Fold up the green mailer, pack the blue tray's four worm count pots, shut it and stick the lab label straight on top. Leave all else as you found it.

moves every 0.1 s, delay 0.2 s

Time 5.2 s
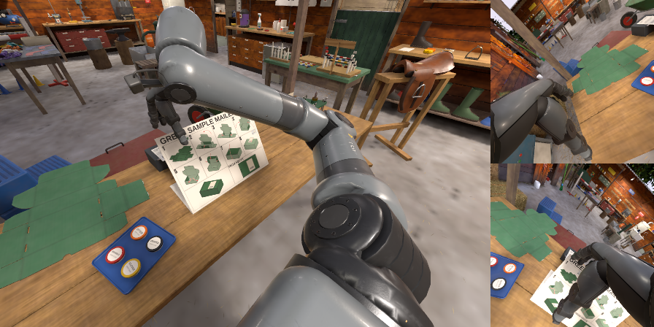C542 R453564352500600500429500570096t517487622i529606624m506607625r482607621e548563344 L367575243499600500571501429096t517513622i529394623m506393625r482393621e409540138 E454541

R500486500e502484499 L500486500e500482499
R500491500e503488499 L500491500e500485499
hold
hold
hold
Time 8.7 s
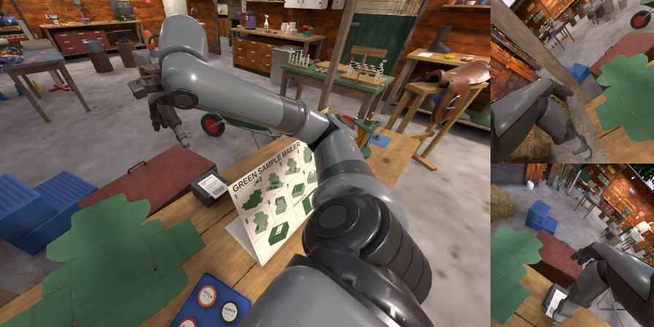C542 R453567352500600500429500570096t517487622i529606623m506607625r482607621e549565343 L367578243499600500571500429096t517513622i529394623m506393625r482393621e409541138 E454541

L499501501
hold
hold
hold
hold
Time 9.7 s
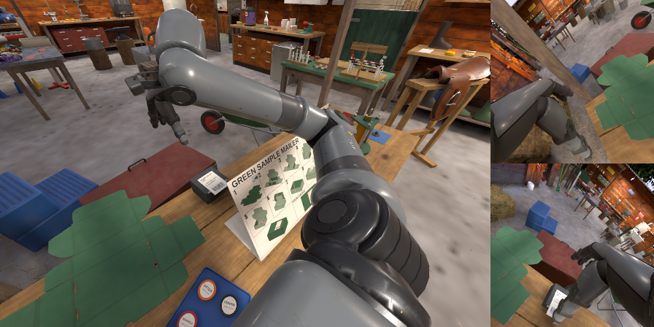C547 R450565351500600500428500569096t517487622i529606623m506607625r482607621e547564345 L367576242499600500572501431096t517513622i529394623m506393625r482393621e411540137 E453546

hold
hold
hold
hold
hold
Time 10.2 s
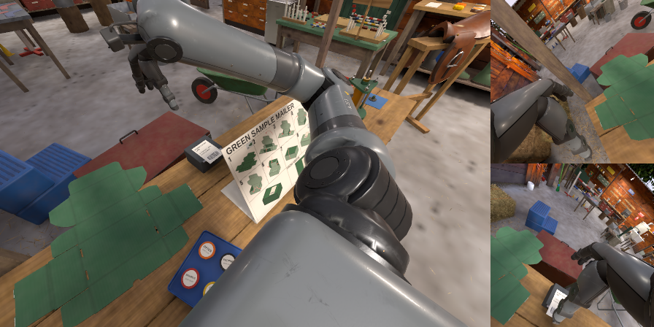C552 R448563351500600500426500568096t517487622i529606623m506607625r482607621e544562347 L366574240499600500573501432096t517513622i529394623m506393625r482393621e413538136 E452551

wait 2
Rr501492501
Rr503463497
Rr505438472
Rr504446451
Rr502471455
Rr500493475
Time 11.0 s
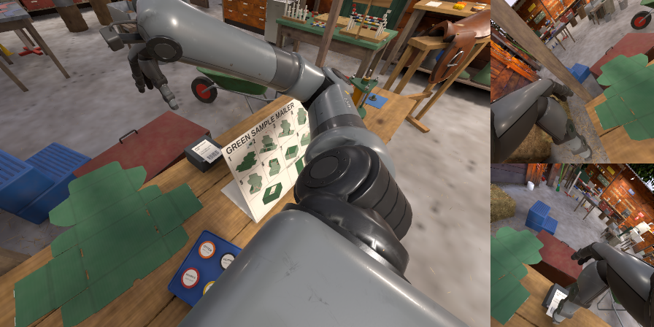C552 R448563351500600500426500568096t517487622i529606623m506607625r487546596e545562347 L366574240499600500573501432096t517513622i529394623m506393625r482393621e413538136 E452551

hold
Rr500500494
R504501502499500499500t500503501i500499500m500499500
R512504505498500498500t500509503i500496502m500495501r500500496
R519506508497501496500t500504501m500496500r500500499
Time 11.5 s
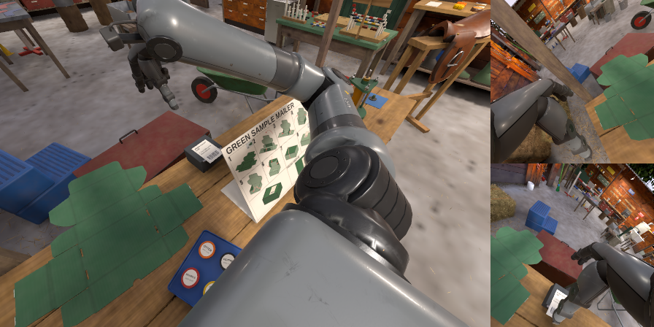C552 R449563352500600499426501568096t517487622i529606624m506607625r487540568e545562347 L366574240499600500573501432096t517513622i529394623m506393625r482393621e413538136 E452551

R523507509496501495500t500509502i499493502m500495500r500501498
R525508511495500495500t500501500i500499500m500500499r500501500
R525508511495500495500t500503501i500501500m500499500
R525508511495501494500t500511501i500499500m500495500r500500499
R525508511495501494500t500501499i500503498m500498500r500499500
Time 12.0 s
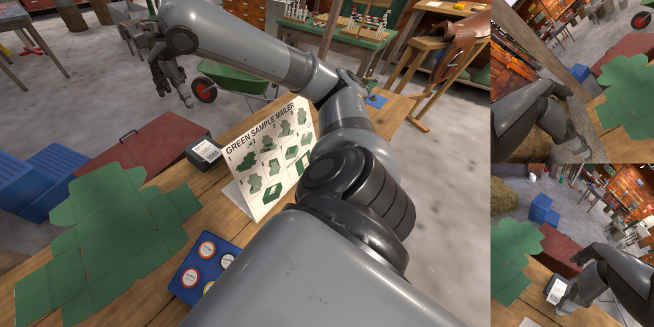C552 R459567356507599492427510568087t517496624i528597626m506602625r487541566e555562344 L366574240499600500573501432096t517513622i529394623m506393625r482393621e413538136 E452551

R525508511495501494500t500500499i500499499m500495500e518493493
R525508511495501494500t500497499i500499499m500496500r500500501e520489492
R526508511496500495500t500502500i500496500m500495500e519490491
R525508511496500495500t500503500i500496500m500495500e516495492
R525508511495501494500t500503500i500496500m500495500e513494493
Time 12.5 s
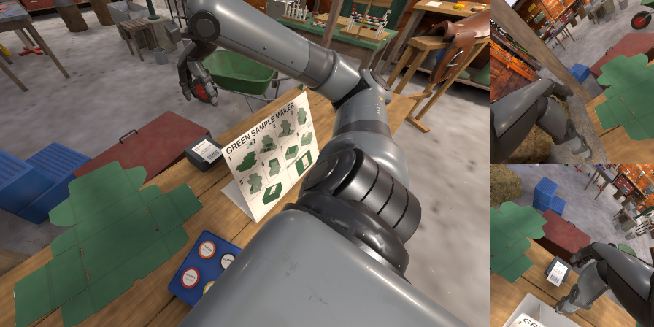C552 R475572362518597482430525567080t517499624i528596625m506595625r487540567e565560340 L366574240499600500573501432096t517513622i529394623m506393625r482393621e413538136 E452551

R525508511495501494500t500503500i500496500m500495500e512492493
R525508511495500495500t500503500i500496500m500495500e513493492
R525509511495500495500t500503500i500496500m500496500e511496493
R525508511496501494500t500503500i500496500m500495500e509495494
R525508510496501494500t500503500i500496500e509494494
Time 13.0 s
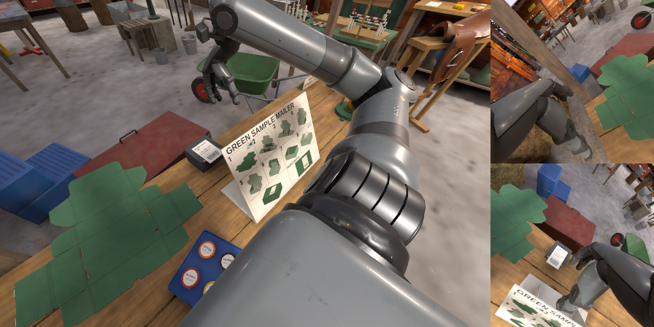C552 R488576367526593474433537565069t517503624i528590625m506589625r487540567e572557335 L366575240499600500573501432096t517513622i529394623m506393625r482393621e413538136 E452551

R523509509495500494500t500503500i500496500m500495500e510491494
R521510508495500494500t500503500i500496500m500496500e509488493
R519510506497501496500t500508500i500496500m500495500e509492493
R517512502498501498500t500503500i500496500m500496500
R514513498t500507500i500495500m500495500
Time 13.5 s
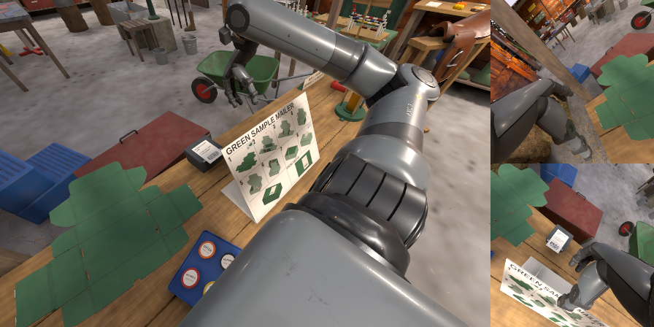C552 R502581372535587465439549562057t517509624i527584625m506581625r487540567e576553332 L367574240499600500573501432096t517513622i529394623m506393625r482393621e413538136 E452551

R511516496t500503500i500495500
R508516495t500503500i500495500m500495500
R506515494t500503500i500495500
R504511495t499504500i500496500
R502506497t499504500
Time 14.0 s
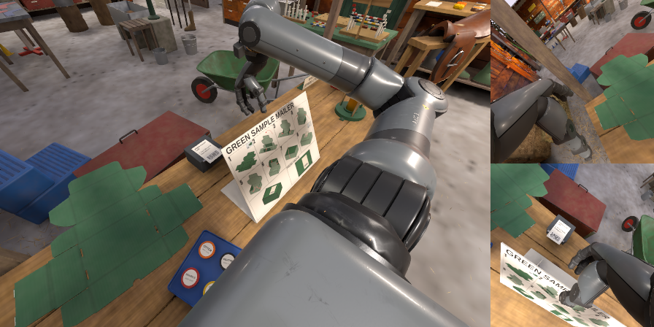C552 R507589370535587464439550561044t517515624i526577625m506575625r487540567e580561328 L366574240499600500573501432096t517513622i529394623m506393625r482393621e413538136 E452551

Rt500503499i500497499m500498499
Rt501510498i500494499m500495499r500500498
Rt500502500i500500499m500501500r500499500
R501503499i500501500m500501500r500500501
R504510496t500502500i500499500m500499500r500501500
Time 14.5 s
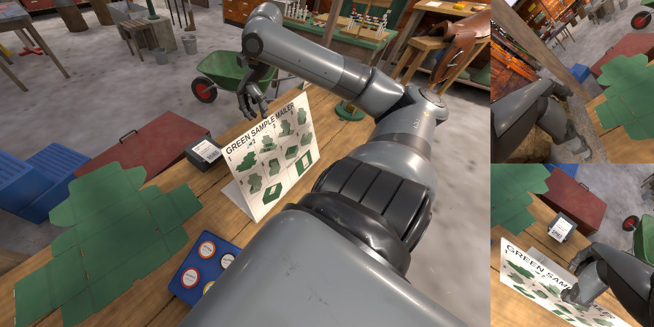C552 R508591369535587464439550561032t517522623i526571624m506571624r487540566e581562327 L366574240499600500573501432096t517513622i529394623m506393625r482393621e413538136 E452551

R506515494t500501500i500500501m500498500r500501500
R507517493t500502500i500501501m500500501
R507516494t500505499i500499500m500498500r500500499
R506515494t500499500i500499500m500500501r500499500
R504512496t500503499i500497499m500498499
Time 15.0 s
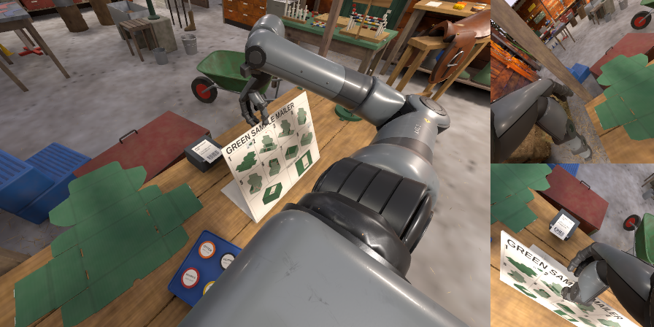C552 R511598366535587464439550561032t517524623i526572625m506571625r487541566e584567323 L366574240499600500573501432096t517513622i529394623m506393625r482393621e413538136 E452551

Rt500500501i500498500m500498500
R500501499t500501500i500499500
Rt500504500i500498500m500497500r500501498
Rt500503500i500497500m500496500r500500501
Rt500503500i500496500m500495500r500500501
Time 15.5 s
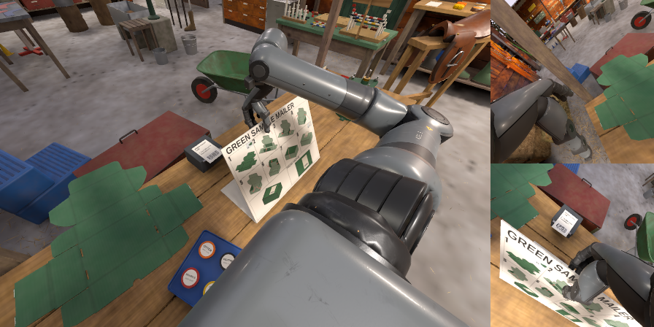C552 R512602365535587464439550561027t517525623i526570624m506569624r487540566e585569322 L366574240499600500573501432096t517513622i529394623m506393625r482393621e413538136 E452551

Rt500503500i500496500m500495500
Ri500496500m500495500
Rt500503500i500496500m500495500
Rt500503500i500496500m500495500
Rt500503500i500496500m500495500
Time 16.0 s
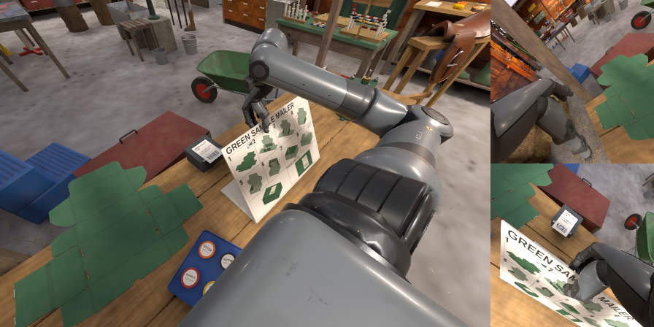C552 R512602365535587464439550561016t517530623i525564624m506562624r487540567e585569322 L366574240499600500573501432096t517513622i529394623m506393625r482393621e413538136 E452551

Rt500503500i500496500m500495500
Rt500503500i500496500m500500499
Rt500503500i500496500m500501499
Rt500503500i500495500
Rt499504500i500495500
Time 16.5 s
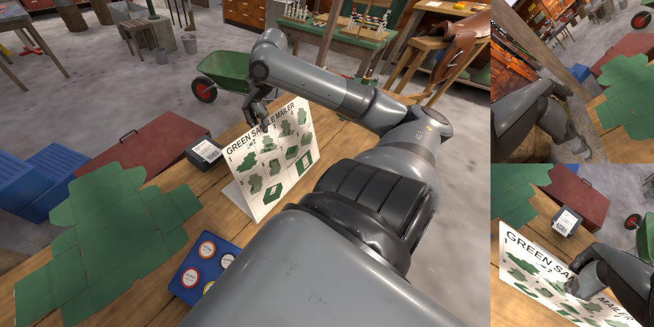C552 R512602365535587464439550561007t517534623i525558625m506557624r487540567e585569322 L366574240499600500573501432096t517513622i529394623m506393625r482393621e413538136 E452551

Ri500499500m500501501
Rt500504501i500501500
Rt501500500i500498499
Rt501503499i500496499m500498499r500500499
Rt501507497i499493498m500496498r500500497
